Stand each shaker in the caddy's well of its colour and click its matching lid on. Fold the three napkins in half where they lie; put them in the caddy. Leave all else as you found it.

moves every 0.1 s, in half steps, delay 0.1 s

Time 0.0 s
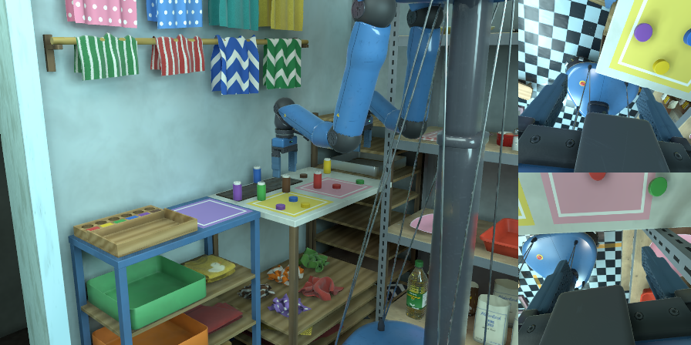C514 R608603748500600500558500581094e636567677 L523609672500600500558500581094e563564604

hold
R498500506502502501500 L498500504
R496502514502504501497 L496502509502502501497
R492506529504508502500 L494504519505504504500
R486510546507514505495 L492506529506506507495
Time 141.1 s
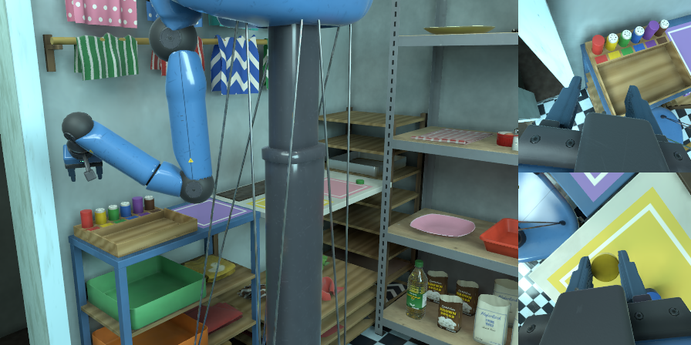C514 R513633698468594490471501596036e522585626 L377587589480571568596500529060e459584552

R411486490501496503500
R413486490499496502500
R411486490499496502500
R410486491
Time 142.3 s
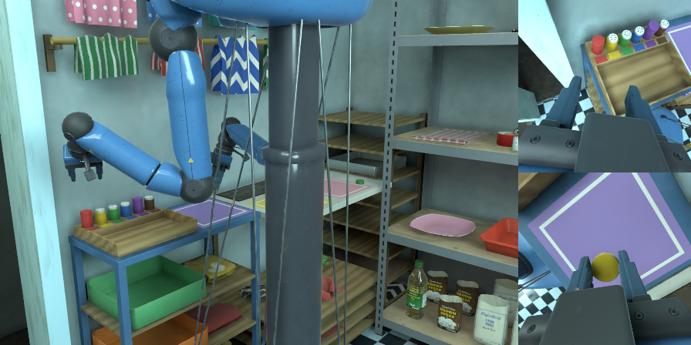C514 R454625688468594488464500593036e521585633 L377587589480571568596500529060e459584552

R420494459500498500500
R420494454499498502500
R421496451499496502500
R423496451
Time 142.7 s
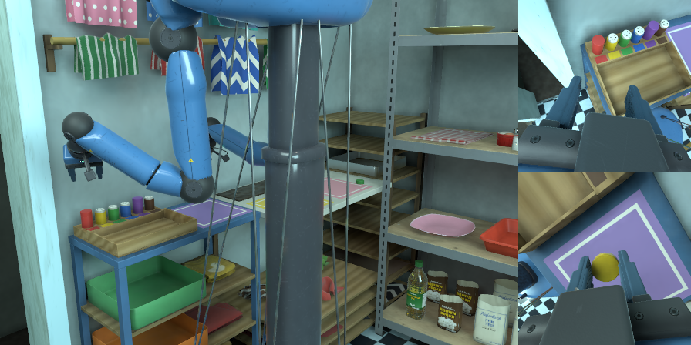C514 R437624678469594487462500592036e516584636 L377587589480571568596500529060e459584552

R425496452499498502500
R425496452499498502500
R423496451
R423494451500498500500
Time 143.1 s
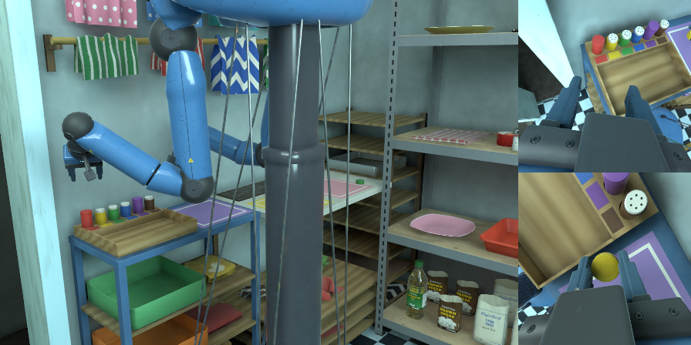C514 R420623667469594486460500592036e509583638 L377587589480571568596500529060e459584552

R426494450500496500500
R424496449
R424496449499498502500
R421494451
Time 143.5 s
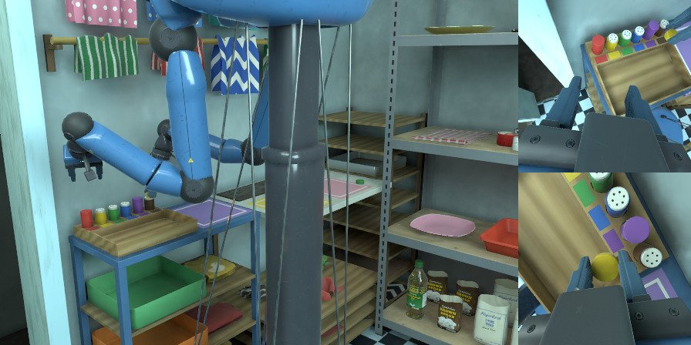C514 R403622656469594486458500591036e497581639 L377587589480571568596500529060e459584552

R424496449500498500500
R424496449
R426494450499498502500
R427494453
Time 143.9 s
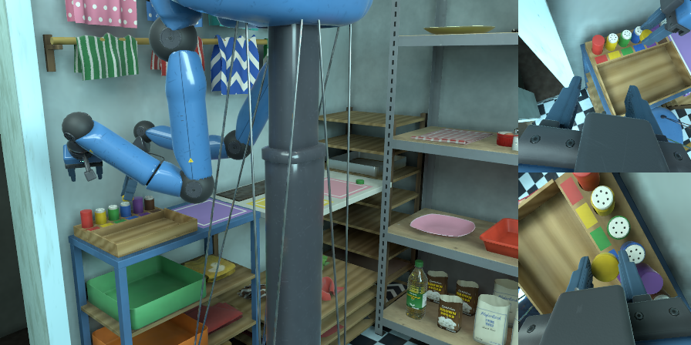C514 R385621644470594485457500590036e483575638 L377587589480571568596500529060e459584552

R429500463500498500500
R434506476
R447512492
R460516507
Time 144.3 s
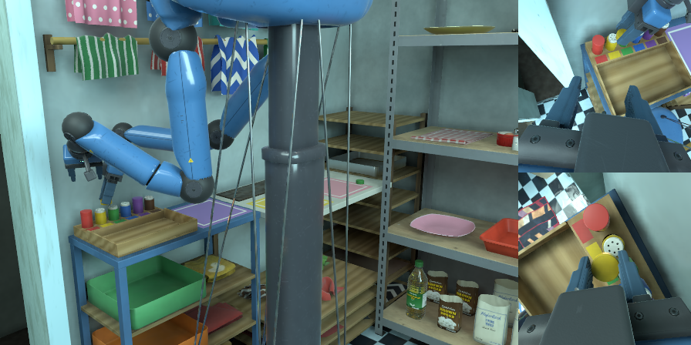C514 R370622637470594485456501590036e469567637 L377587589480571568596500529060e459584552

R476514511
R487508510
R496504505
R497500501
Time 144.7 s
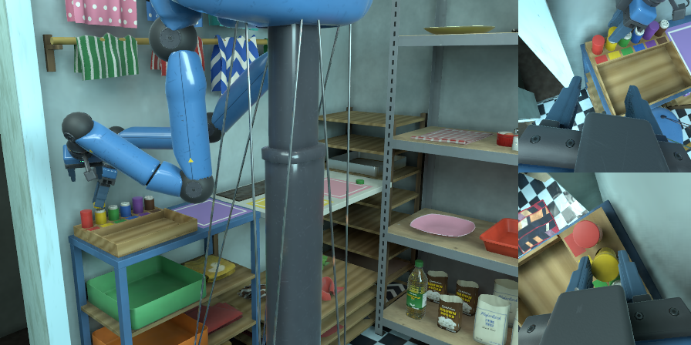C514 R365625639470594485456501590036e462561638 L377587589480571568596500529060e459584552

hold
hold
hold
R503502499
R503506497
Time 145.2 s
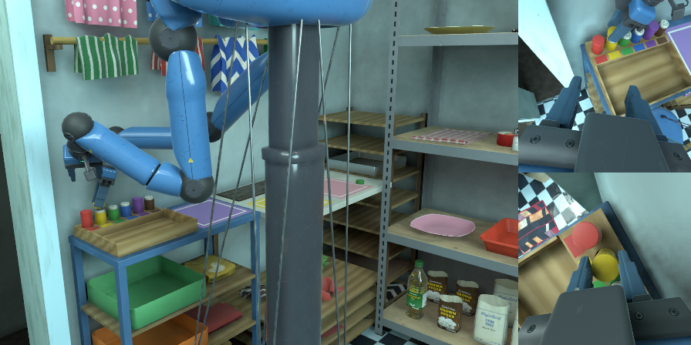C514 R365625639470594485456500590036e462560638 L377587589480571568596500529060e459584552

R502508496
R501508498
R500508500
R500508500
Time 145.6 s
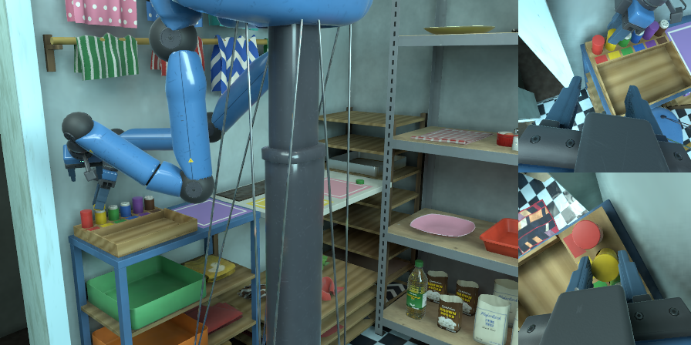C514 R365627638470594485456500590036e462561638 L377587589480571568596500529060e459584552

R500508500
R500510500
R500508500
R500508500
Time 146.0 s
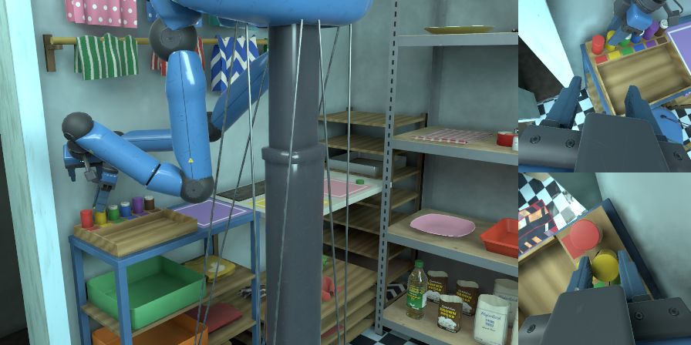C514 R365629638470594485456500590036e461560638 L377587589480571568596500529060e459584552

R500512500
R502514501500498500500
R502514501
R500514500
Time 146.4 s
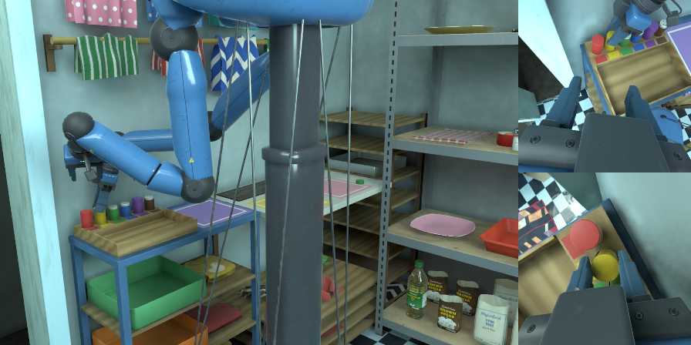C514 R365629638469594484456500590036e461560638 L377587589480570568596500529060e459584552

hold
hold
R502512501
R502508501
R500506500
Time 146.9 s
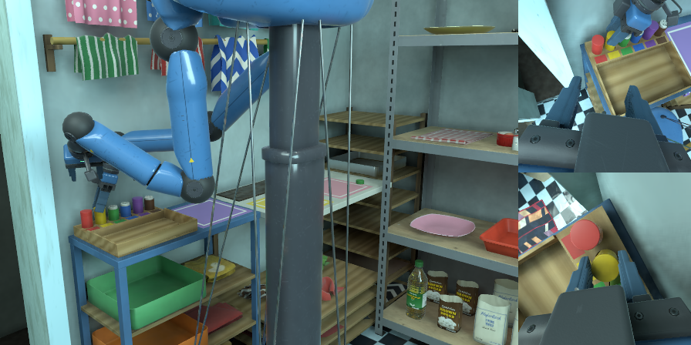C514 R365629638469594484455500590036e461560638 L377587589480570568596500529060e459584552

R500500500
R500496500
R500492500
R500492500
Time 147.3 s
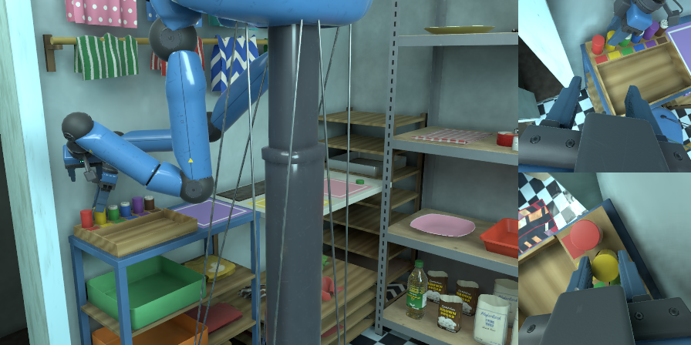C514 R365629638470594484455501589036e461560638 L377588589480571568596499529060e459584552

R502494501
hold
R500498500
hold
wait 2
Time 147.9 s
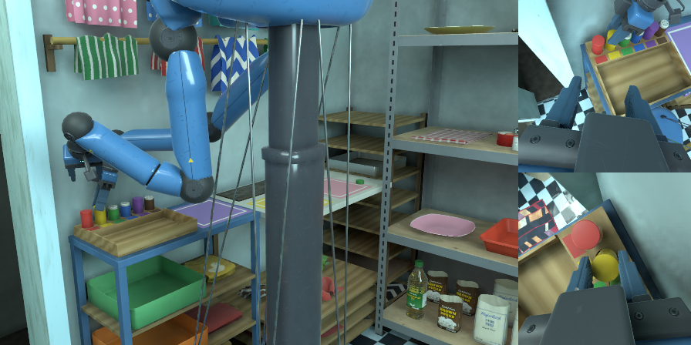C514 R365628638470594484455500589036e462560638 L377587589480571568596500529060e459584552

R500500500
R500504500
R500506500
hold
R500502500500500500515
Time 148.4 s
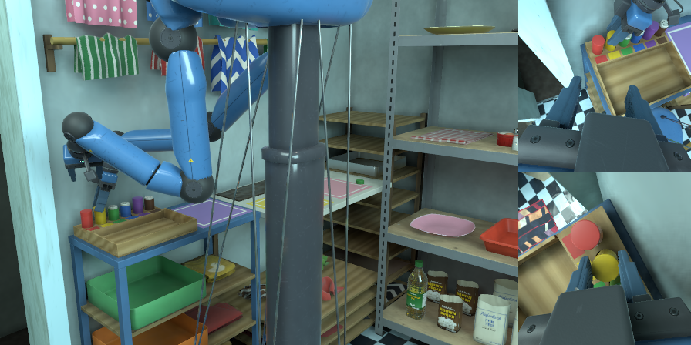C514 R365629638470594484455500589036e461560638 L377587589480571568596500529060e459584552

R500502500500500500512
hold
hold
hold
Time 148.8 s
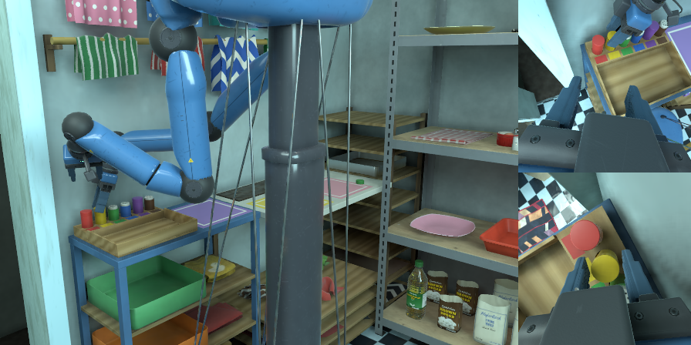C514 R365629638470594484455501589048e461560638 L377587589480571568596500529060e459584552

hold
R502498501
R502490501
R504480502
R507464503
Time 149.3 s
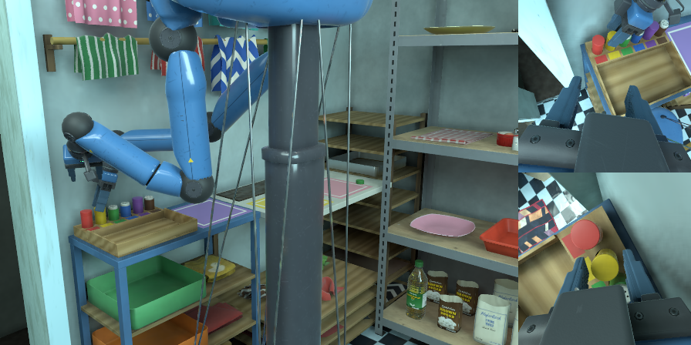C514 R365628638470594484455500589048e462560638 L377587589480571568596500529060e459584552

R515454506500502500510
R539460521500504500500
R565474537500506500500
R580492546500508500500
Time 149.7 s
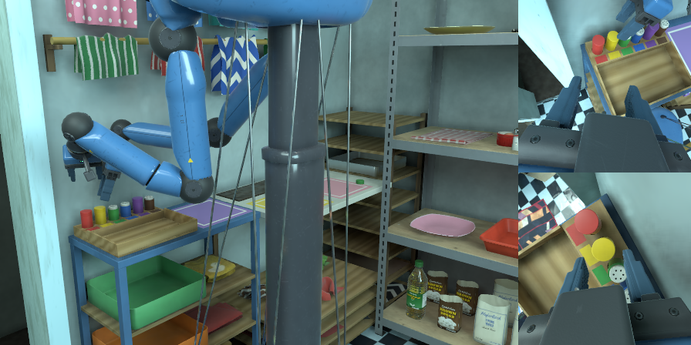C514 R371619642469594485457500590048e467565638 L376588589480570568596499529060e459584552

R583502549500510500500
R583506549500510500500
R583508549500510500500
R585508550501508498500
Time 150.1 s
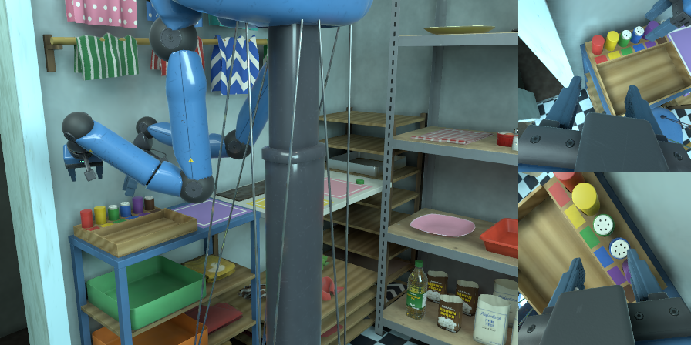C514 R390619653467594488464500593058e483575640 L377587589480570568596500529060e459584552

R585508550501508498500
R583508549500510500500
R584508547500510500500
R583506549501510498500
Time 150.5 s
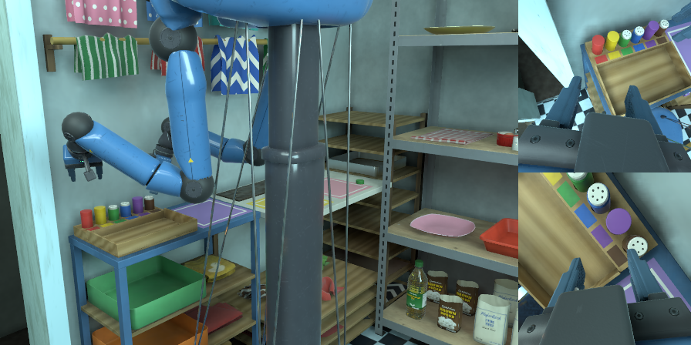C514 R408620664467594490471500596058e499581640 L377587589480570568596499529060e459584552

R583506549501510498500
R583508549500510500500
R583508549500510500500
R584506547501508498500
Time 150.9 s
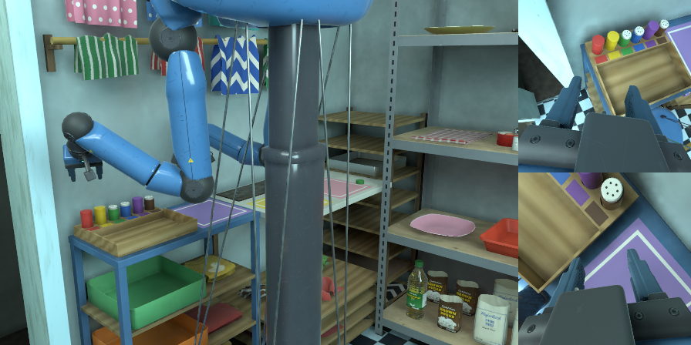C514 R427622675466594493478500598058e512584637 L377587589480570568596499529060e459584552

R584506547501508498500
R584506547500510500500
R584508547500510500500
R586508544501510498500
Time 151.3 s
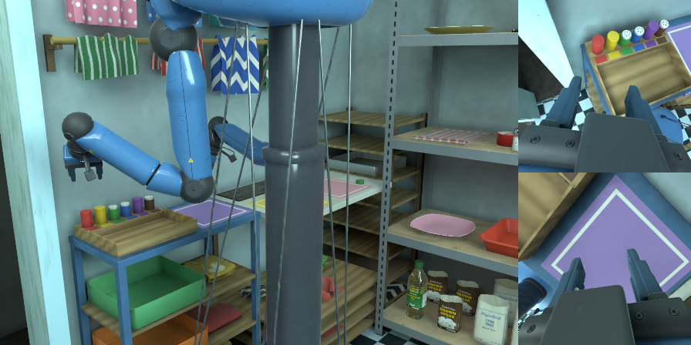C514 R446623685465594495485500599058e520585633 L377587589480570568596500529060e459584552

R586510542501510498500
R587510540501510498500
R588510538501508498500
R588512534501508498500
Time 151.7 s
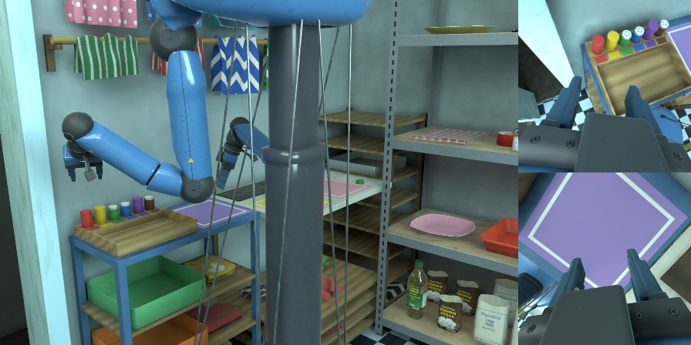C514 R465625694465594497492500600058e524585628 L377587589480570568596500529060e459584552

R588512534501508498500
R590512533500508500500
R590514533500508500500
R592514534501508498500
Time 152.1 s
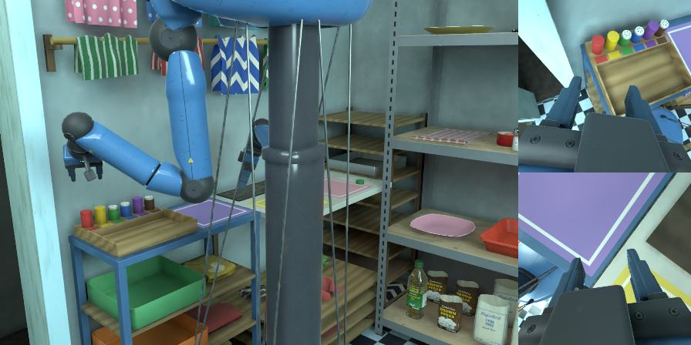C514 R485627702464593499498500600058e524585625 L377587589480570568596500529060e459584552

R592514534501508498500
R590514533501508498500
R590512533499510497500
R590512533499510497500
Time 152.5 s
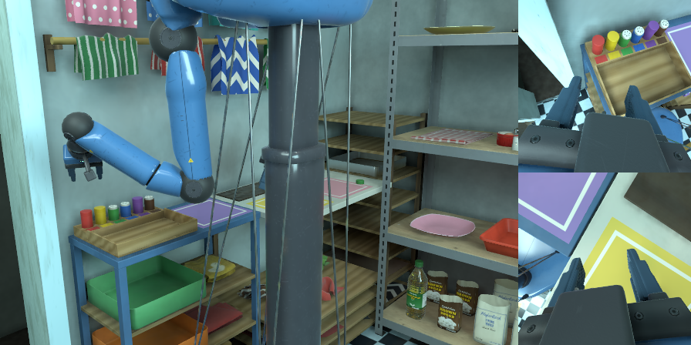C514 R506630709465594502504500600058e523585628 L377587589480570568596500529060e459584552

R591514535501508498500
R592514534501508498500
R590512533501508498500
R577510529501506498500
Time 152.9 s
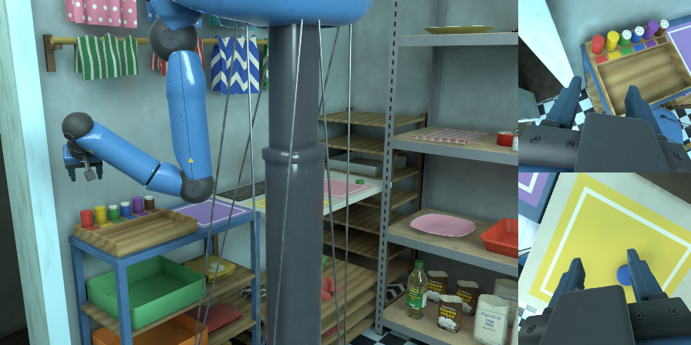C514 R526633716465594504511500599058e524585635 L377587589480570568596500529060e459584552

R560508522499506497500
R539504515
R522502510
R509500504
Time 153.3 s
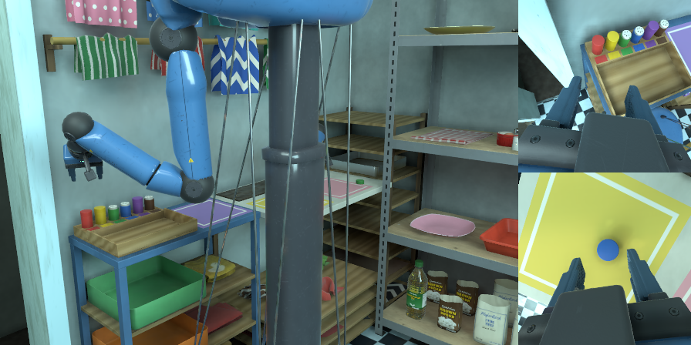C514 R537635720466594505514500599058e528584642 L377587589480571568596500529060e459584552

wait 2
R500500500
hold
R500502500
R497506501
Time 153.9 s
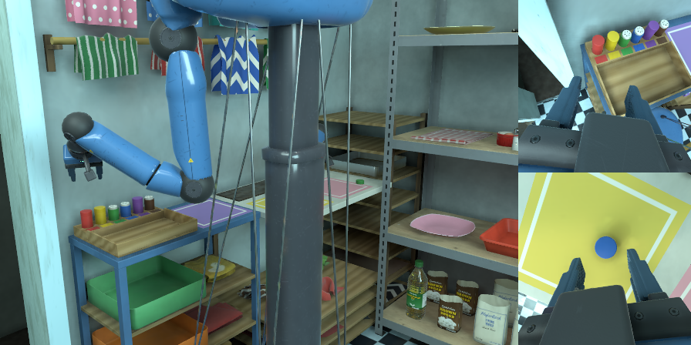C514 R538635720466594505514500599058e528584643 L377587589480571568596500529060e459584552

R495512502
R493518501
R490524502
R488530503500502500500
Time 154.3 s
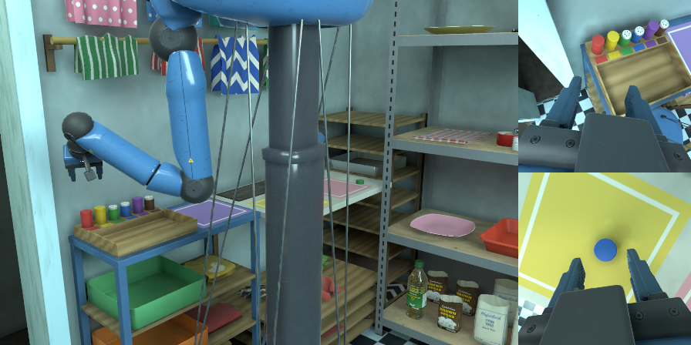C514 R537637721466594505514500599058e528584643 L377587589480571568596500529060e459584552

R488530503
R488530502
R490524502
R492518503
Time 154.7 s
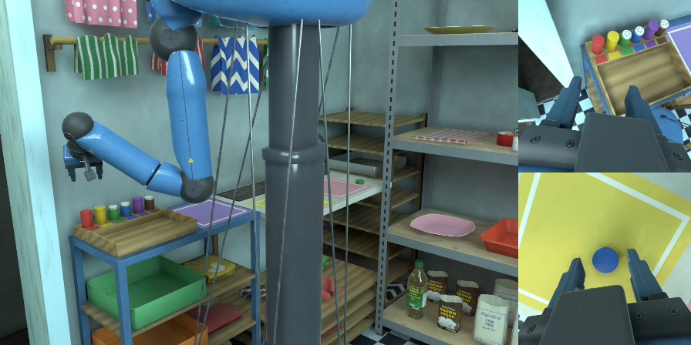C514 R534644721466594505515500599058e528584643 L377587589480571568596500529060e459584552

R495512502
R497508501
hold
R500500500
